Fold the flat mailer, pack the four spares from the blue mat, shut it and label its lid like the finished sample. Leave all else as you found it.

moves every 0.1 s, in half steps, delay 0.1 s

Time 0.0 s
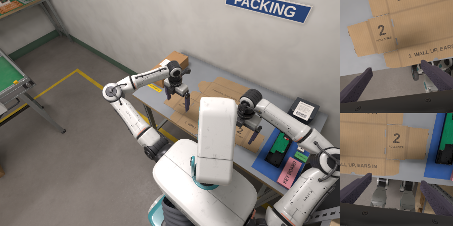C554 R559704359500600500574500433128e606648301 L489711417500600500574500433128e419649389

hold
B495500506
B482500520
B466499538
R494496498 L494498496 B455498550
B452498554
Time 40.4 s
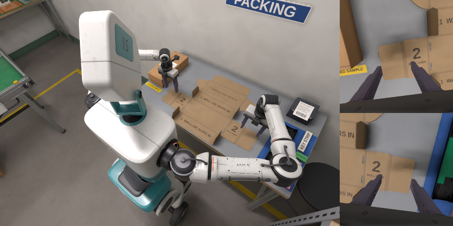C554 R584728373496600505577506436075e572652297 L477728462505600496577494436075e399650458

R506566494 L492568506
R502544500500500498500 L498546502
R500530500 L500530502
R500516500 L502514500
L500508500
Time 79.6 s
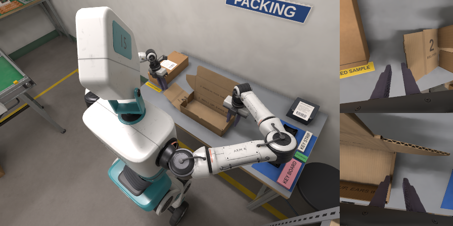C554 R562724387499600501576501435034e571643314 L468729465521596482572472437036e382662456

L545444471490500490500
L553450471490500492510
L563466468492500492500
L571484462494500494500
L565508462
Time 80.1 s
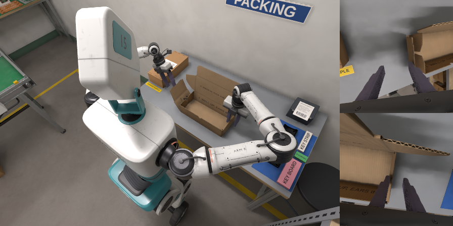C554 R562724387499600501576501435034e571643314 L481716456529592475569461439062e388660457

L557530468500500502500e546506503
L545538473504500504500
L539532479506500504500
L531524481504500506500
L528516483
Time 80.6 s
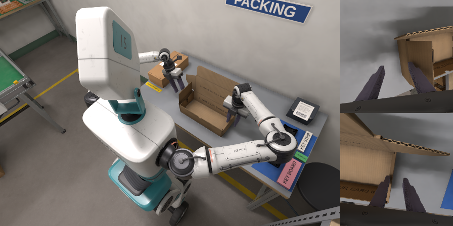C554 R562724387499600501576501435034e571643314 L494722448527593476570464438062e400661458

L526512485502500502500
L524514485502500500491
L529514481
L531512479500500500477
L529512479504500504500
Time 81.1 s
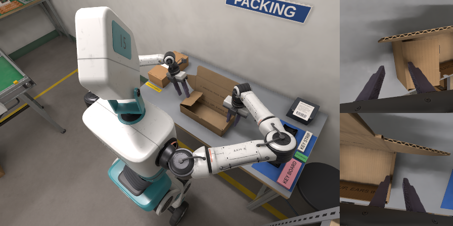C554 R562724387500600501576501435034e571643314 L500725444526594477571466438061e407663457

L522520483508498510500
L516532488512498514500
L514536490514500516504
L512546490515500520500
L508550494515500520500
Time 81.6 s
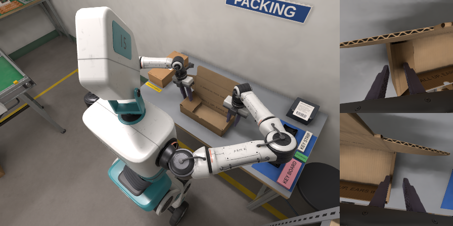C554 R562724387499600501576501435034e571643314 L505729439516598486574479436039e418662456

L506548498516500518500
L504546500514500514500
L502538500510500512500
L500526502508500510490
L498512506
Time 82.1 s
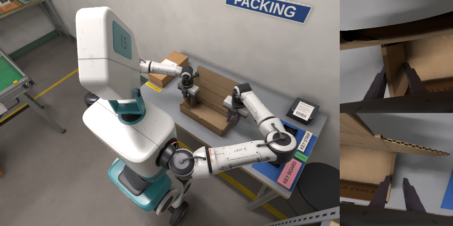C554 R562724387499600501576501435034e571643314 L506740438502600498575497434042e431663451

L498500508502500504480
L496494510502500502500
L496492508502500502480
L496492508
L498492504500500500490
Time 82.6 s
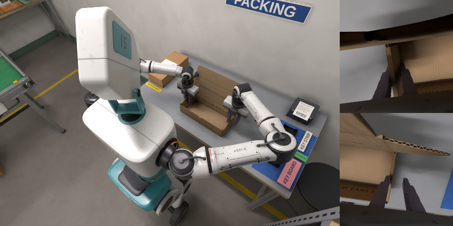C554 R562724387500600501576501435034e571643314 L505739440500600500575500434017e431663451

L498492504500500500492
L498494504500500502493
L500496502500500502495
L502498502498500500495
L502498502498500498495
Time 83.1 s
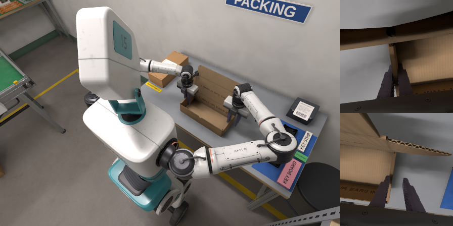C554 R562724387499600501576501435034e571643313 L504738440499600501575501434009e431662452

hold
hold
L502514500
L502528500
L502530500
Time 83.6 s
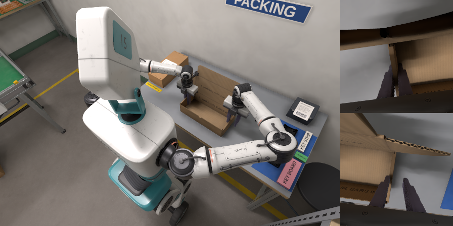C554 R562724387499600501576501435034e571643314 L504740440500600500575500434008e431662452

L502528500
L502532500
L502534500
L502522500
L502508500498500500525
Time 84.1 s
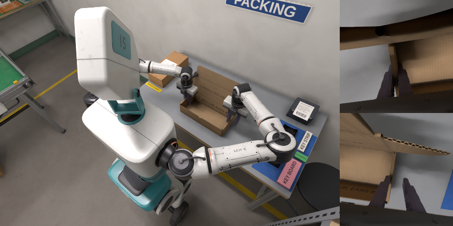C554 R562724387500600501576501435034e571643314 L504740440500600501575500434009e430663452

L502506500
hold
L502504500
L502502500
hold
L500498500
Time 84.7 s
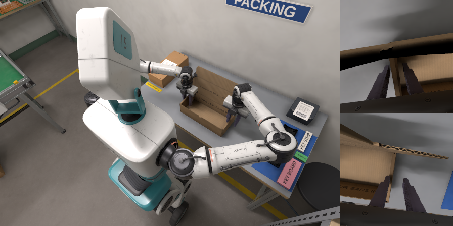C554 R562724387499600501576501435034e571643314 L504741440501600500575500434034e430663452

L496470496
L494436492
L496414494
L496414502
L488444514
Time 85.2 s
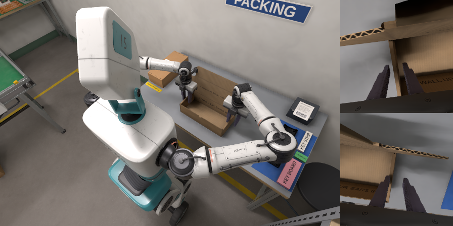C554 R562724387499600501576501435034e571643314 L502728439501600500575499434034e429657453

L479480519
L486510516
L496528506
L502538502
L504536502
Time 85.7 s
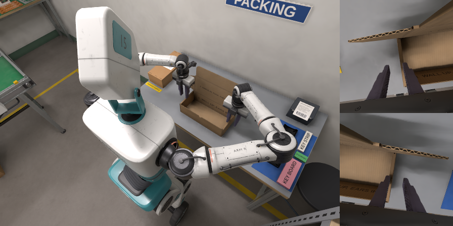C554 R562724387499600501576501435034e571643314 L499723442501600500575499434034e425655455

L502534504
hold
hold
R500494496 L500502502
R498464492498508500500 L496472500502494504500
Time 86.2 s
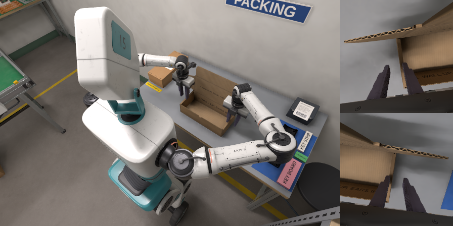C554 R562724387500600501576501435034e571643314 L499724441502600499575498434033e424655455

R503448476502538498500 L484440506502466500500
R511450454504572498500 L466426513502436496500
R520472445506590500500e498490430 L457442523502418496500e452466515
R524490445508594502500e496498426 L455458527500410496500e446472511
R526496445508596502500e494508430 L453464529500408496500
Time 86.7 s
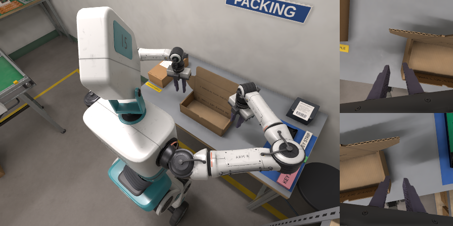C554 R564714379501600504539503408034e571639302 L493710444503600501595498470034e417649457

R528498445506596500503e490508434 L451466529500408494500
R533500449506596502500 L453466529500406494500
R543502455506596502509 L453466527498410496500
R555506459506596504500 L461470523500424496500
R565512466506596504511 L470480517500440498500
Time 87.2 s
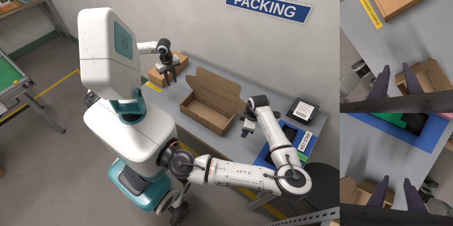C554 R573713365505600508451510413044e569642284 L480700452506600505584492554034e402644458

R581516476508596504500 L484490510500466498500
R596520485508596506513e500502498 L496498504
R606524489508596508500e506496516
R610526493508596506512
R612528493510594506500
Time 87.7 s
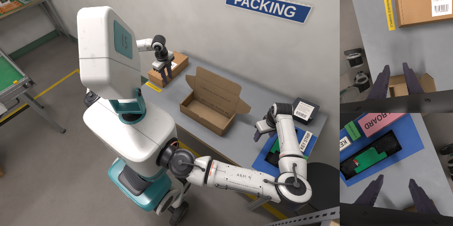C554 R597718358506599509401508487068e568644281 L476697454506600507566491575034e398643458

R608526495510592504508
R592522497508578504500
R570516498506560502500
R540508501504534500500
R514502500
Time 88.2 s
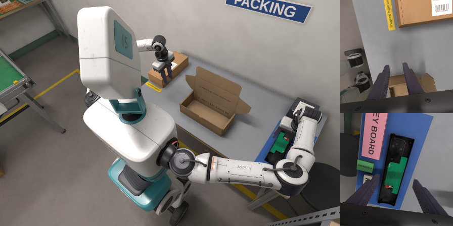C554 R623724357508599511421500561088e571646291 L476698454506600507566491575034e398643458

R502500502500500498500
hold
hold
hold
R498498498 L498500498
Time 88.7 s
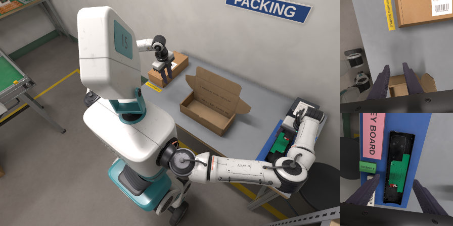C554 R625724357509599511424500565088e571646292 L476698454506600507566491575034e398643458

hold
hold
hold
R502528506e502520506 Le504506498
R506556510e504528518
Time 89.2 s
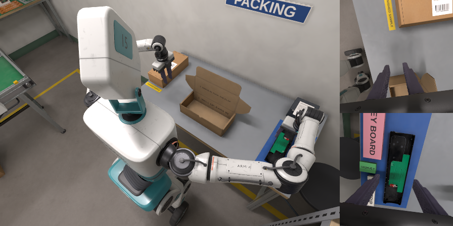C554 R624724357509599511424500565088e571646292 L476698454506600507566491575034e398643458

R508572510500498500500
R506568508500498500500
R502556504
R500536502 L500500500
R500518500
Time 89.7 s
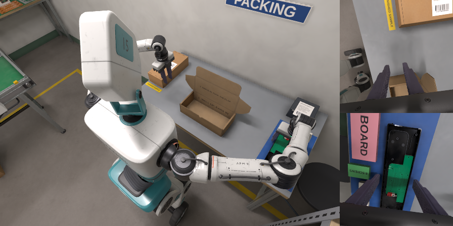C554 R626740359509599511423500564088e572653297 L476697454506600507566491575034e398644458

hold
hold
R500500500500500500496
hold
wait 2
R500500500500500500496
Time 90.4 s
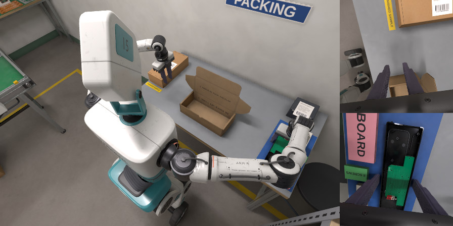C554 R626743359509599511423500564085e572654298 L476697454506600507566491575034e398644458

hold
R500500500500500500496
hold
R500500500500500500496
hold
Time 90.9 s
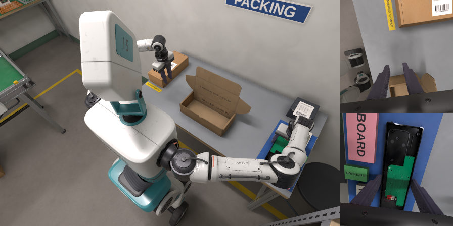C554 R626743359509599511423500564077e572654298 L476697454506600507566491575034e398644458

R500500500500500500496
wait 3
R500470500
R496438500500496500500
R478416495500484500500
R454414491500466500500
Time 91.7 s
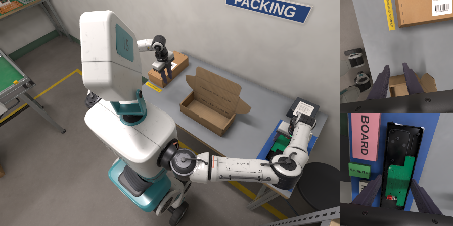C554 R625736359509599511422500563074e572652296 L476697454506600507566491575034e398644458

R424436484500444500500
R401462479500426502500
R391474477498418502500
R389476479498416502500
R386478485500418502500
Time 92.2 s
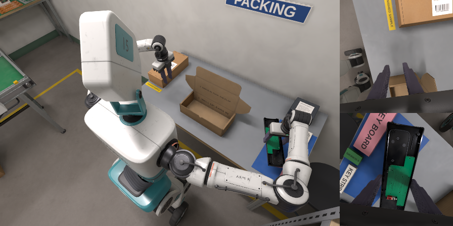C554 R604721354503599514401501513074e567649278 L476697454506600507566491575034e398644458

R386480495500422504500
R389484517498430504500e500492502
R395486539498442502500e511482526
R404490563500458502500e521478553
R418496580500472502500e526480575
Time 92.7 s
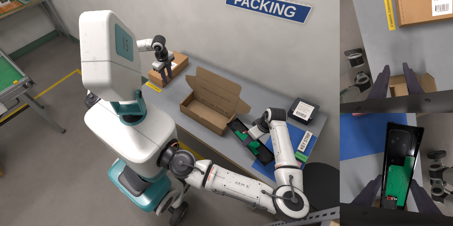C554 R574716356494599512415501447074e566648274 L476697454506600507566491575034e398644458

R428500590500482502500e526480591
R431500594502488502500e519478597
R435498594502492500500
R435498594502492500500
R435500596502490500500
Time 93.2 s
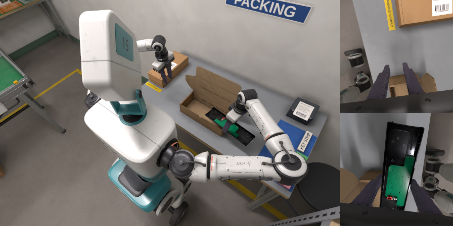C554 R554715380491599510426500433074e571642299 L476697454506600507566491575034e398644458

R435500596502490500500
R435500594502490500500e481490606
R440504590502490500500e473492601
R450528575502492500500e474506585
R464554555
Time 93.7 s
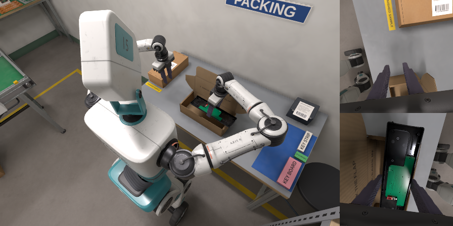C554 R536716406490599509432500426074e567640329 L476697454506600507566491575034e398644458

R483572528502498500500
R496582508
R502582498
R502570498
R502550498
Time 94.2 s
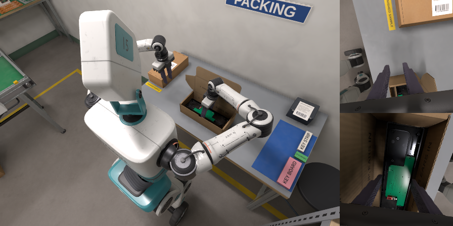C554 R531735413490599509434500425074e564649339 L476697454506600507566491575034e398644458

R500530500
R502512500
hold
hold
hold
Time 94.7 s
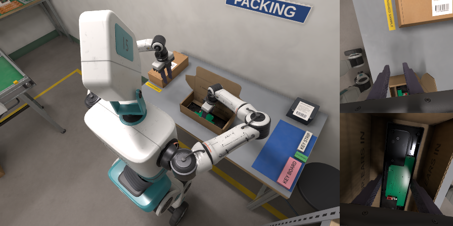C554 R531742413490599509434500425074e564653340 L476697454506600507566491575034e398644458

hold
R500500500500500500510
R500500500500500500506
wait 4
R500496500
R500468500
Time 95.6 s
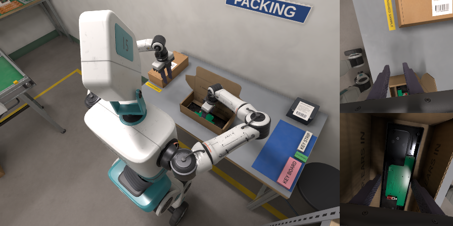C554 R531742413490599509434500425080e564653340 L476697454506600507566491575034e398644458

R500436500
R500404498
R506390490500502502500e505442476
R531408463500512502500
R556442431498522500500
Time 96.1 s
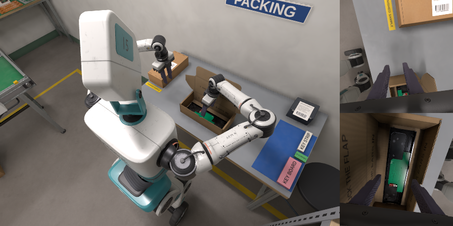C554 R532723413490599510434501425080e565643337 L476697454506600507566491575034e398644458

R572472412498530500500
R579488406500532500500
R579494404498532500500
R579494402498532500500
R581494404498532500500e495508392
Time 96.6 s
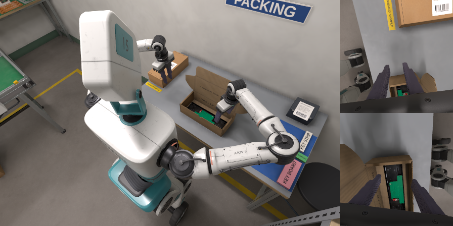C554 R551714390493599512416501445080e571641308 L476697454506600507566491575034e398644458

R581496404498534500500e487510394
R581498406498536500500
R585502406498538500500
R586506410498542500500
R588512412498546500497
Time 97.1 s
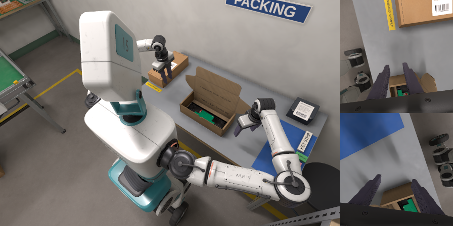C554 R573713364497599514403500476080e568646280 L476697454506600507566491575034e398644458

R590518414500548500500
R594520419500552498500
R594522421498554498500
R592524420498554498500
R592524420500554498500
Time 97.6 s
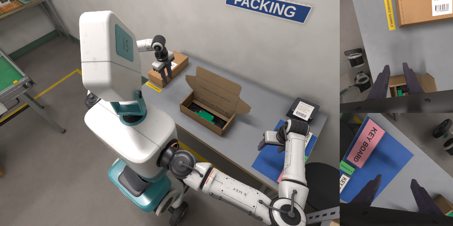C554 R599718341503599514403499523077e561652265 L476697454506600507566491575034e398644458

R592524420500554498497
R578520434498546498500
R559516452498534498500
R533508475500518498500
R510502492
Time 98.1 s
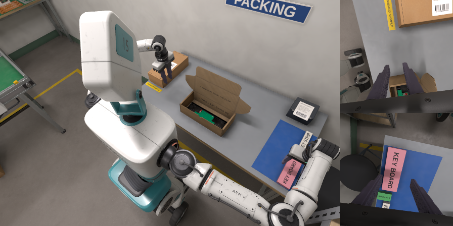C554 R621724321509599511423500563074e560653263 L476697454506600507566491575034e398644458

hold
hold
R500526502
R500554502
R500572502
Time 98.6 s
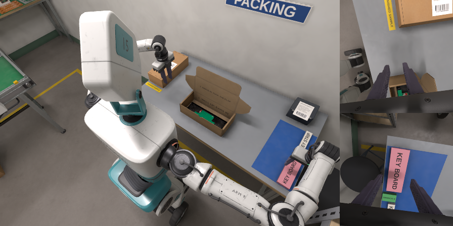C554 R622726321510599511424500565074e560653263 L476697454506600507566491575034e398644458

R500572502
R500556500500500500500e508498510
R500536500e506496508
R502516500e504498504
R500506500
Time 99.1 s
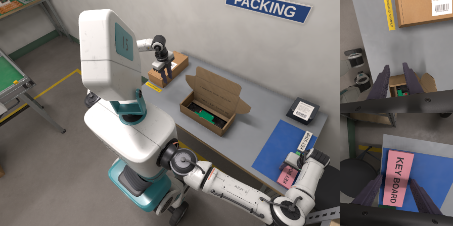C554 R622742321509599511424500565074e562654266 L476697454506600507566491575034e398643458

hold
R500500500500500500497
hold
hold
hold
R498498500500500500497
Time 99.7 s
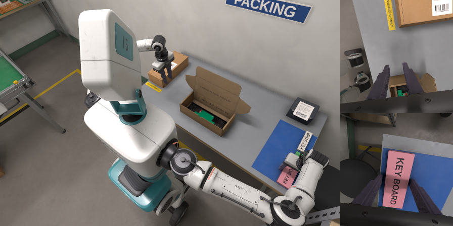C554 R622743321509599511424500565072e562654266 L476697454506600507566491575034e398644458

hold
R500500500500500500497
hold
R500500500500500500497
hold
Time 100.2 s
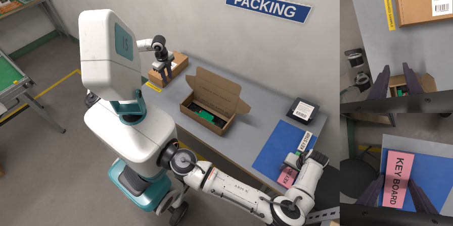C554 R622743321509599511424500565066e562654266 L476697454506600507566491575034e398644458

R500500500500500500497
hold
R500500500500500500497
hold
R500500500500500500497
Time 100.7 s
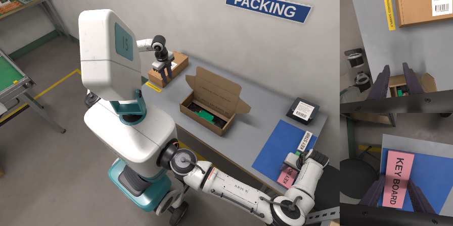C554 R622743321509599511424500565058e562654266 L476697454506600507566491575034e398644458

hold
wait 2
R500472500
R498440502500498500500
R484418514500490500500
R465416529500476500500
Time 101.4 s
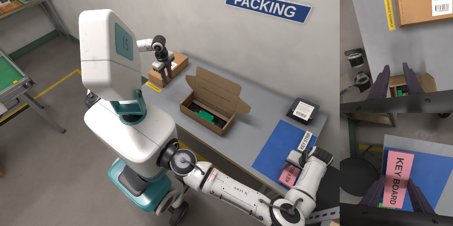C554 R621734321509599511423500564057e561653265 L476697454506600507566491575034e398644458

R445438549500460500500
R426464564500446500500
R418478572500440502500
R414480572498440502500
R414480574500440502500
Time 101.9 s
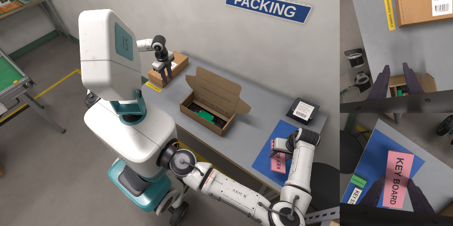C554 R603721337504599514403501524057e560652264 L476697454506600507566491575034e398644458

R416482572500442502500e517484530 Le500500498
R418482574500446500500e521480541
R418482576502450500500e521476547
R418488576500456502500e524480559
R422490580500462502500e524478565
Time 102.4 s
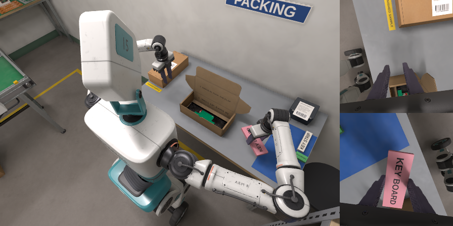C554 R580716357497599513404501473057e565648273 L476697454506600507566491575034e398644458

R422494582500468502500
R424496582502474500500
R424498584502478502500
R426500584500480502500
R428500586502482500500
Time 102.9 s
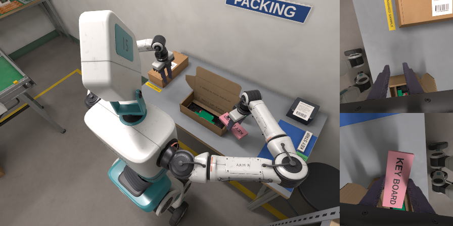C554 R559715379493599511415500448057e571643295 L476697454506600507566491575034e398644458

R428500586502482500500e497484596
R428498584502482500500e489484600
R426498586502482500500e481488602
R426500586500482500500e475494599
R428502584500482500500e467498601
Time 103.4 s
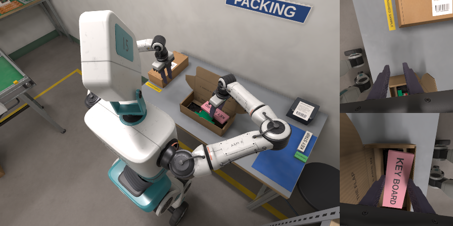C554 R538715403491599510425500434057e569639323 L476698454506600507566491575034e398644458

R432514576502484502500e466506589
R442530566502486502500
R465556543502490500500
R488574518
R500578502
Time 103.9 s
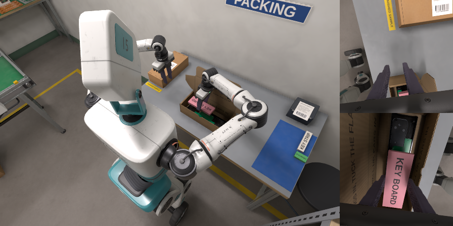C554 R524724420490599508434500425057e560642346 L476697454506600507566491575034e398644458

R502568500
R500548500
R500530498
R500512500
hold
